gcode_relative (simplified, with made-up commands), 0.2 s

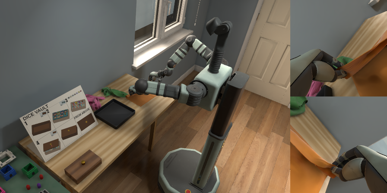R 572 -149 68, 26 2 -97, 97 -1 26, 0, tips 14 36 103, 17 48 105, 3 46 105, -11 43 102. L 594 88 63, 37 -5 -93, -92 13 -37, 0, tips 13 -35 105, 21 -42 105, 2 -37 105, -9 -36 47. Base. Camera -263 1276 1194, 41 -67 -62, -82 -57 8

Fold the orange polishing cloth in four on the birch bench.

T1 G91 G1 X-11.8 Y1.1 Z-12.1
T2 G91 G1 X-11.9 Y0.9 Z-12.2
